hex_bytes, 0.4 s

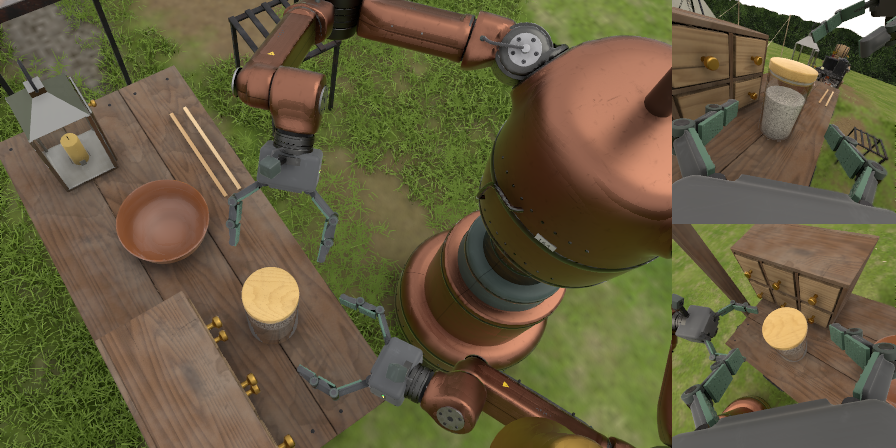R -34 888 356, -12 71 -69, -99 0 17, 138. L 47 1001 246, -85 22 48, 50 0 87, 138. Camera 1121, 7 91 42, 100 -7 0

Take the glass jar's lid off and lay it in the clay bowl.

7FC8028A280080080000176E8088EA800800800000
